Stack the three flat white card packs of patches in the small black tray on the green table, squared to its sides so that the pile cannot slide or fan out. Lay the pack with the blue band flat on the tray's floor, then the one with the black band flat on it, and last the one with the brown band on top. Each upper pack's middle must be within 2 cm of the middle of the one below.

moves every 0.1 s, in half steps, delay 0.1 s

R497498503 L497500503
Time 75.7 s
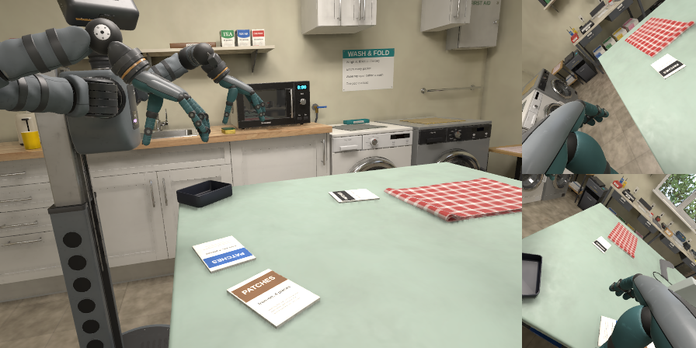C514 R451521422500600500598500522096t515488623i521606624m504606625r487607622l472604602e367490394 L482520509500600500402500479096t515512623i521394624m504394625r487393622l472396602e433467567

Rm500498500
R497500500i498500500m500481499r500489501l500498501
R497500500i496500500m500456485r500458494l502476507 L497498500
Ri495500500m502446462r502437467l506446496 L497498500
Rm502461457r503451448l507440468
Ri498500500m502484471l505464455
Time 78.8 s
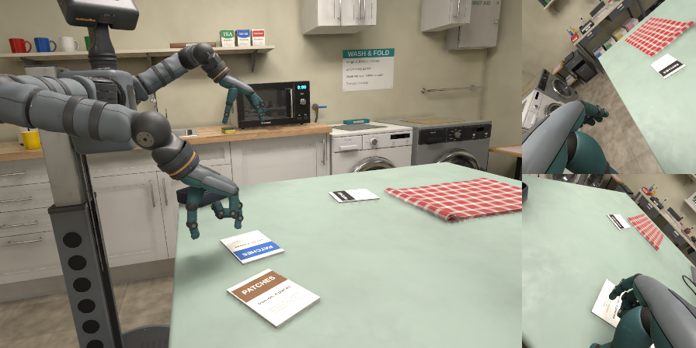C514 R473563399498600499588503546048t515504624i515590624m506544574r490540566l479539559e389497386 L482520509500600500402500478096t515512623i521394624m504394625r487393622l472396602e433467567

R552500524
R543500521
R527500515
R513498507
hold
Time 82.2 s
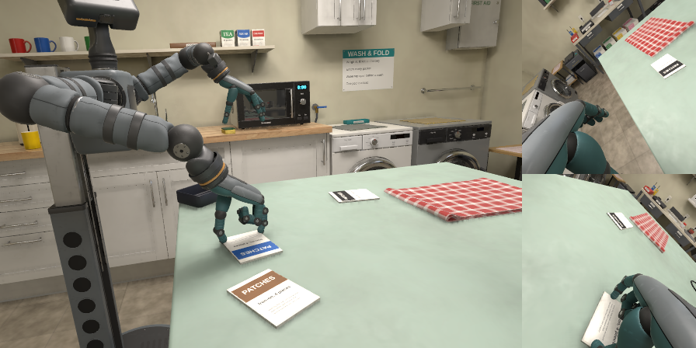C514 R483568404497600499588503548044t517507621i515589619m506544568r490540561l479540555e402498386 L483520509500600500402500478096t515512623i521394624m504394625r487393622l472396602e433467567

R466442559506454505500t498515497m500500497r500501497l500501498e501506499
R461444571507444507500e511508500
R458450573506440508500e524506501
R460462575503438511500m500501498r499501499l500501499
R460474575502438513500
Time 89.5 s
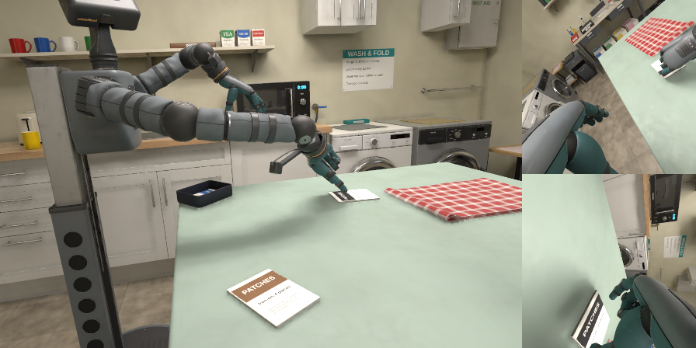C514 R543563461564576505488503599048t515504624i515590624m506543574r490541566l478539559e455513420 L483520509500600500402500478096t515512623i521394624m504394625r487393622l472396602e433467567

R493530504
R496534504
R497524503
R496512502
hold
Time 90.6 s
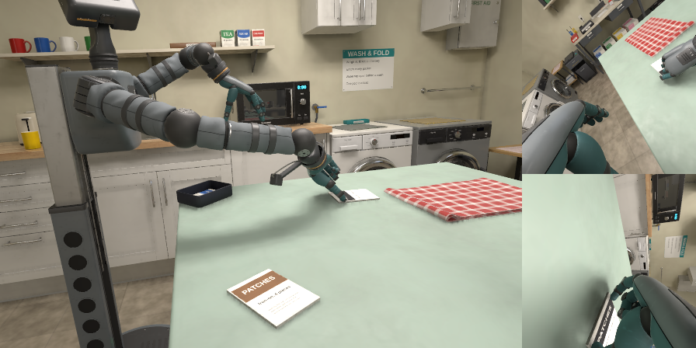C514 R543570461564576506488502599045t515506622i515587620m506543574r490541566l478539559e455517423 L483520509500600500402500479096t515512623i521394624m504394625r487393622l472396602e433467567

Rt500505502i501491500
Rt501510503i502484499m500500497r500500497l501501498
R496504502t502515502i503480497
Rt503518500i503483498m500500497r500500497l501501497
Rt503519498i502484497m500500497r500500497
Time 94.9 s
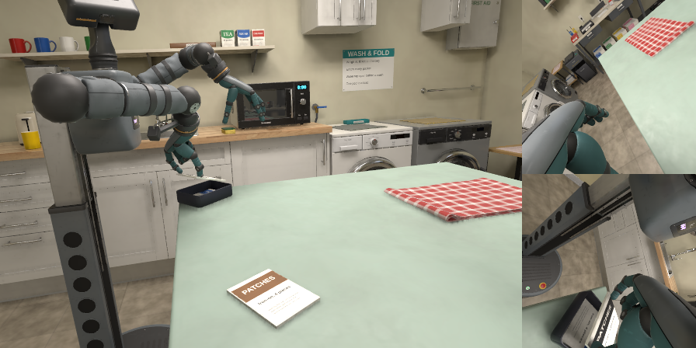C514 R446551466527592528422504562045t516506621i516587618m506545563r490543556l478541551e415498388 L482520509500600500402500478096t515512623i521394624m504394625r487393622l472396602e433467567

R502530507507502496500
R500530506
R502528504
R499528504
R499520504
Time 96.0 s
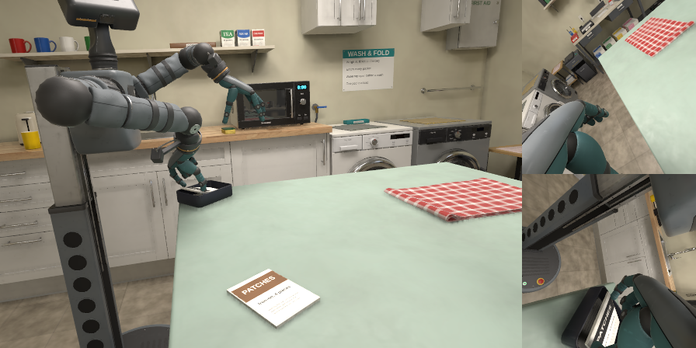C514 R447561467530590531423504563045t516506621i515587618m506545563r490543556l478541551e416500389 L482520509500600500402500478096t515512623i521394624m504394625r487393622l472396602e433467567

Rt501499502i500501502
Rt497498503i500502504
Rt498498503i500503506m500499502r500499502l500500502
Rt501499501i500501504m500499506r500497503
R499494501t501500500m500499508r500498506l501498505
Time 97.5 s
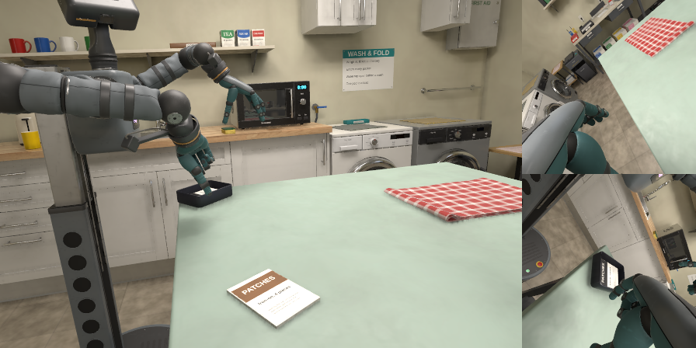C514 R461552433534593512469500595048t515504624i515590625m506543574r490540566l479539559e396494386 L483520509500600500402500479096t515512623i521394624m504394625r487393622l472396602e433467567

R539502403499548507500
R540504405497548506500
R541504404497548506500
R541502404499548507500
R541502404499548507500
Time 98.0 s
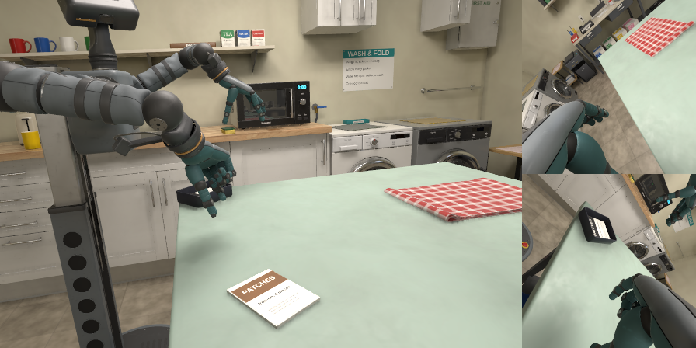C514 R473553405529596496515499599048t515504624i515590625m506543574r490540566l479539559e394493386 L482520509500600500402500478096t515512623i521394624m504394625r487393622l472396602e433467567

R540504405497546506500
R542504405497546506500
R542506405497548506500
R540518408500548506500
R537530414500546506500
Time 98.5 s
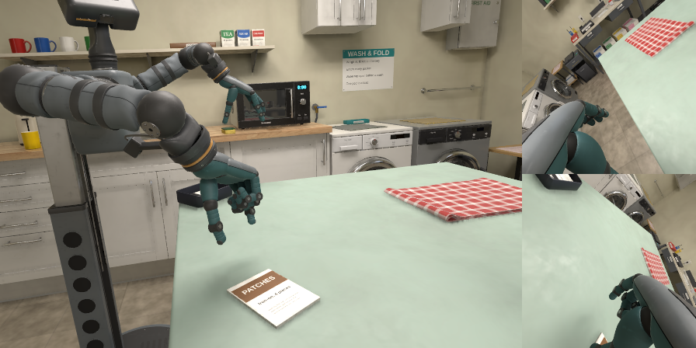C514 R484555378518597485557502582048t515504624i515590625m506543574r490540566l479539559e403495386 L483520509500600500402500478096t515512623i521394624m504394625r487393622l472396602e433467568

R529532434500538503500
R518526457499526501500
R508512480499514501500
R501502496
R499498501499500499500
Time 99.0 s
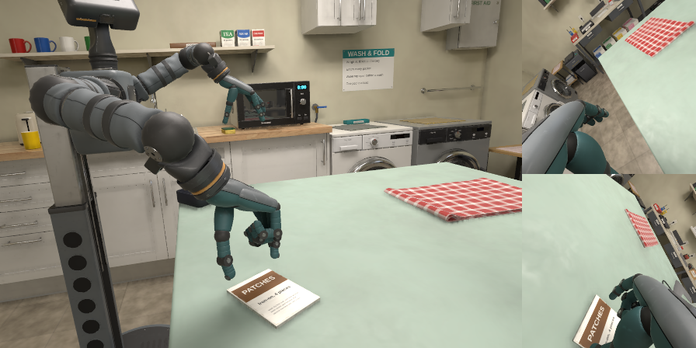C514 R490562364511598483576503565048t515504624i515590625m506543574r490540566l479539559e414499388 L483520509500600500402500478096t515512623i521394624m504394625r487393622l472396602e433467568

hold
R497502503
R497516503
R497530503
R497532503
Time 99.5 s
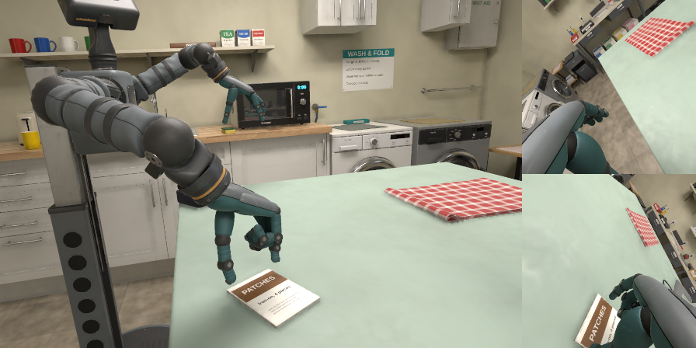C514 R490565364511598482576503565048t515504624i515590625m506543574r490540566l479539559e415500388 L482520509500600500402500478096t515512623i521394624m504394625r487393622l472396602e433467568

R497524503
R496514502
hold
Ri500499500
hold
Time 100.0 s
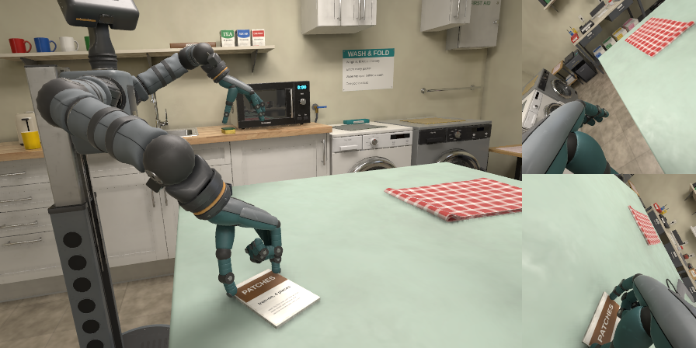C514 R490569364512598482576502565048t515504624i515590625m506543574r490540566l479539559e416501389 L482520509500600500402500478096t515512623i521394624m504394625r487393622l472396602e433467568

Rt500501499i501497496
R497504503t500505493i501495493
R497506503i501494493
R497504503i500499500
R497502503t501506504i500492502m500500499r500500499
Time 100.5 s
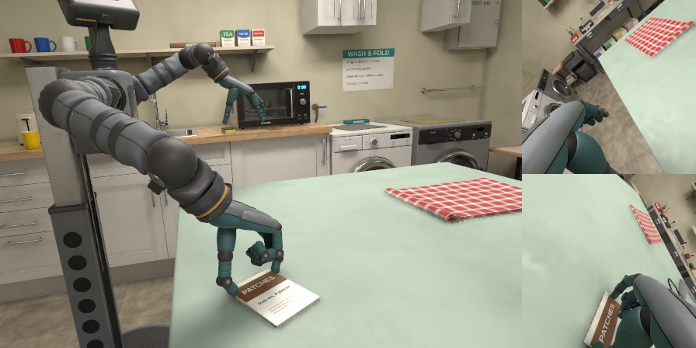C514 R490570364511598482576503565046t515506618i515590618m506543574r490540566l479539559e417501389 L483520509500600500402500479096t515512623i521394624m504394625r487393622l472396602e433467567

Rt501510506i501485502m500500497r500500497l500500498
R496504502t501512505i501484500
Rt502514501m500500497r500500497l501500497
R496506499500500500500t502517497i502484496m500500497r500500497
Rt502518497i502483496m500500497l501501498
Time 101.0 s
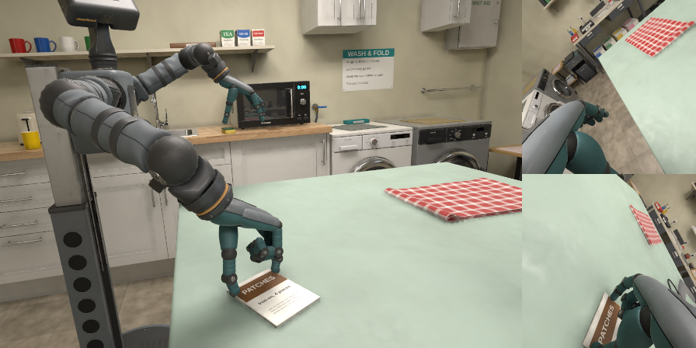C514 R491569364511598482576503565044t514506623i514587620m506543570r490540562l479539557e417501389 L482520509500600500402500478096t515512623i521394624m504394625r487393622l472396602e433467567

Rm500500497r500500497l500500498
R494502503
R493486510501496499500t501516498m500500497r500501497l500500498
R487468523503492500500
R475458553501480501500m500500497r500501498l500501498
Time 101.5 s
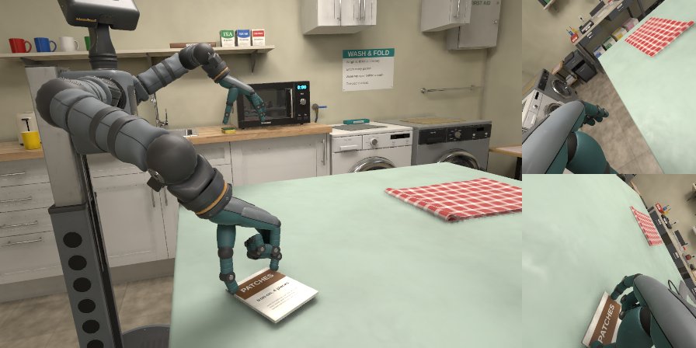C514 R490568365512598482575503566044t516506622i515588619m506543566r490541558l479539553e416501389 L483520509500600500402500479096t515512623i521394624m504394625r487393622l472396602e433467567

R463458580503468503500
R458460592504464504500
R458462595503462506500m500501499r500501499l500501499
R458464595503462506500e473492497
R458466595503462506500e477500498
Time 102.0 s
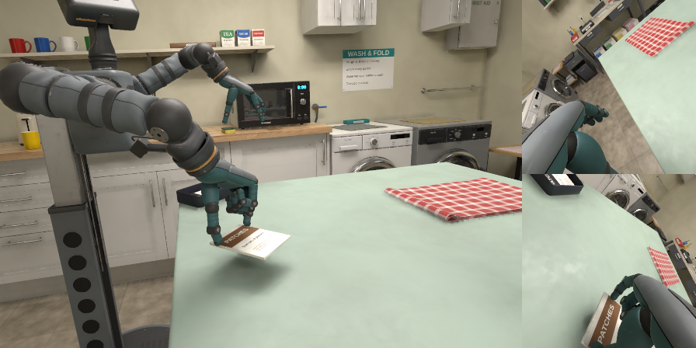C514 R480557387512599488551504586045t515506622i515588619m506544563r490542557l478541551e404494386 L482520509500600500402500478096t515512623i521394624m504394625r487393622l472396602e433467568

R459468596503458506500m500501500r499501499l500501499e486496500
R458476598503456506500e500498500
R456484599502452507500
R456490599500450508500
R456498599499448510500
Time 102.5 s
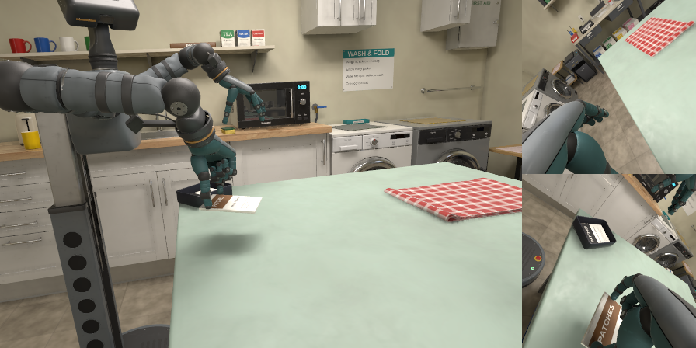C514 R469551414510599494511505599046t515506622i515587619m506545563r490543556l478542551e400493386 L482520509500600500402500479096t515512623i521394624m504394625r487393622l472396602e433467568

R456500599497446509500
R458500600499446507500
R458500600499446507500
R456500599497446509500
R456502599497446509500
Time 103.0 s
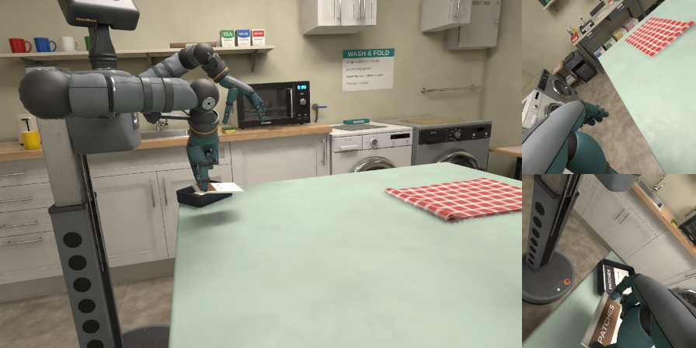C514 R457551441506600495460507591046t515506622i515587619m506545563r490543556l478542551e411497387 L482520509500600500402500478096t515512623i521394624m504394625r487393622l472396602e433467567

R456500599497448509500
R459500593497452509500e593526544
R468500572500462506500e576520547
R478500550500472503500e553516537
R485500525500486503500
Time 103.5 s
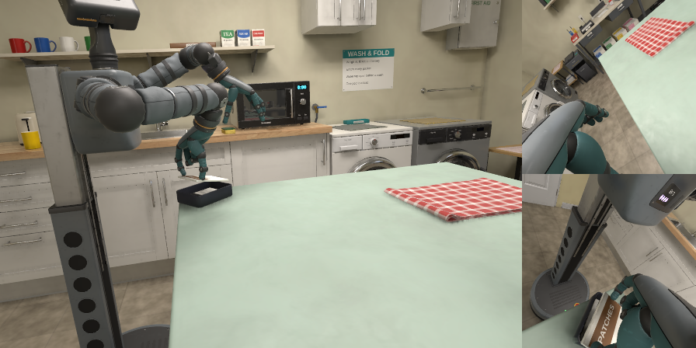C514 R448552463501600494426505567046t515506622i515587619m506545563r490543556l478542551e434504397 L483520509500600500402500478096t515512623i521394624m504394625r487393622l472396602e433467567

R493498507
Rt499517498i502482498
hold
R499502504
R500512508
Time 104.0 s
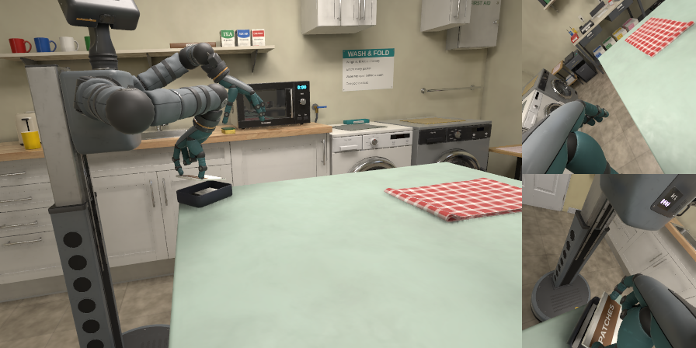C514 R446552466500600494422504563045t514506622i515588619m506545563r490543556l478542551e438505399 L482520509500600500402500479096t515512623i521394624m504394625r487393622l472396602e433467567

R502524510
R502528510
R502526507
R500524506t502517498
R499522504
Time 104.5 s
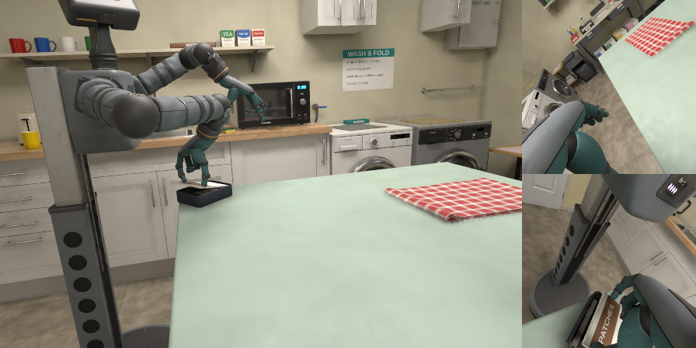C514 R447558468500600494422504563045t514506622i516588619m506545563r490543556l478542551e439508401 L483520509500600500402500478096t515512623i521394624m504394625r487393622l472396602e433467567

R497512503
R499504501
hold
hold
R497498503499500501500t500513499i501486499
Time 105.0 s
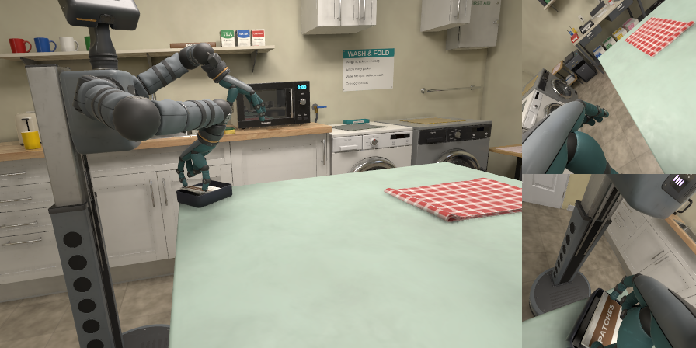C514 R448561468500600494422504563045t515506622i516588619m506545563r490543556l478542551e439509401 L482520509500600500402500478096t515512623i521394624m504394625r487393622l472396602e433467567

R497496503t500504500i500495500
Rt501499501i500501501
R497498500t499499502i500502502
Rt500499502i500503503
Rt500499501i500502505m500499505r500499504l501498504
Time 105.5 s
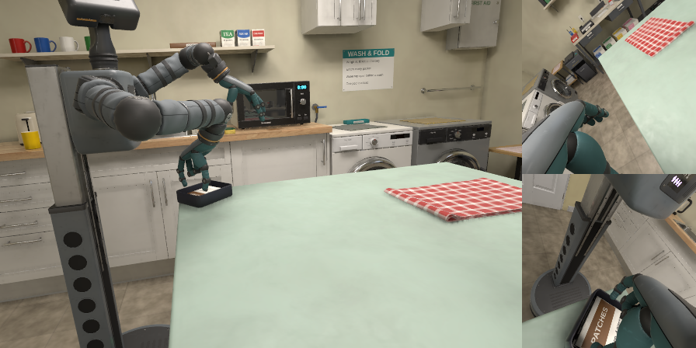C514 R447560468499600494422503563047t514505623i515589621m506545563r490543556l478542551e440509402 L482520509500600500402500478096t515512623i521394624m504394625r487393622l472396602e433467567

R499496501i500500503m500500506l500499503
R499476501m500500506r500498506l501498505
R501452499m500500505r500499503
R510434490501500499500m500499505r500500502l500500502
R521422481503500500500r500500502l500500502
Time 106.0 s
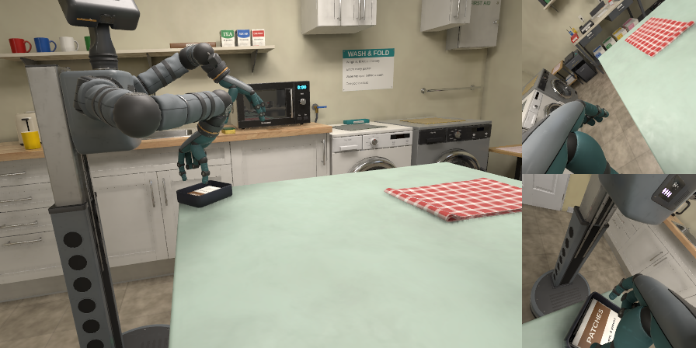C514 R448553468500600494422504563048t515504624i515590624m506544571r490541562l478539556e440507401 L483520509500600500402500479096t515512623i521394624m504394625r487393622l472396602e433467567

R529420475504500501500
R535426472506500500500r500500502
R528442477r500500502l501500502
R518458484501500499500r500500502
R508478494
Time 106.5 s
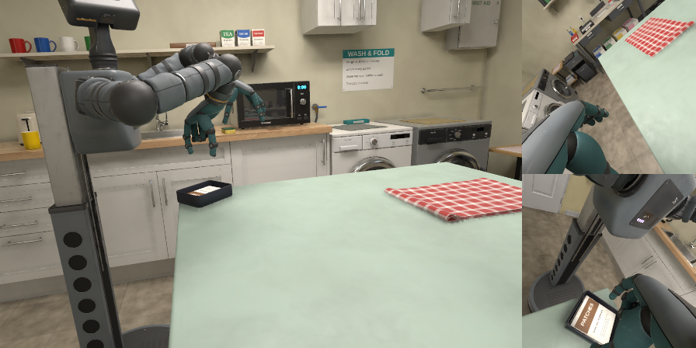C514 R456534461500600498422501563048t515504624i515590624m506544574r490541565l479539559e439502400 L483520509500600500402500479096t515512623i521394624m504394625r487393622l472396602e433467567

hold
hold
hold
hold
hold
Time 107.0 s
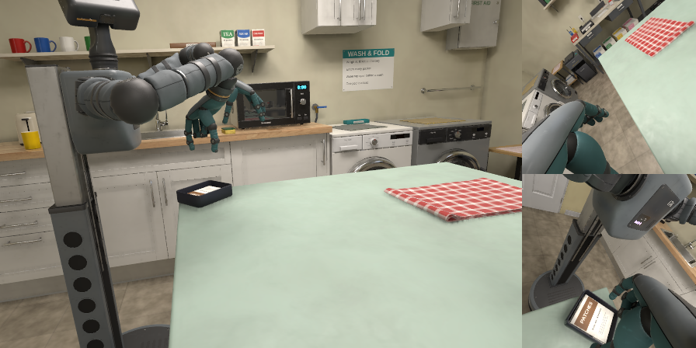C514 R457533461500600498422501563048t515504624i515590624m506544574r490541566l479539559e440501401 L482520509500600500402500478096t515512623i521394624m504394625r487393622l472396602e433467567

hold
hold
hold
hold
hold
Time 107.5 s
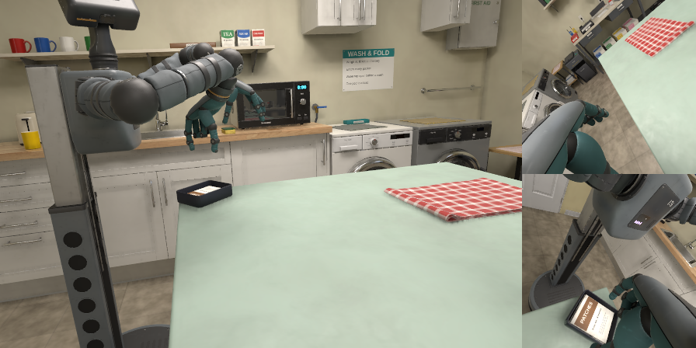C514 R457533461500600498422501563048t515504624i515590624m506544574r490541566l479539559e440501401 L482520509500600500402500478096t515512623i521394624m504394625r487393622l472396602e433467567

done
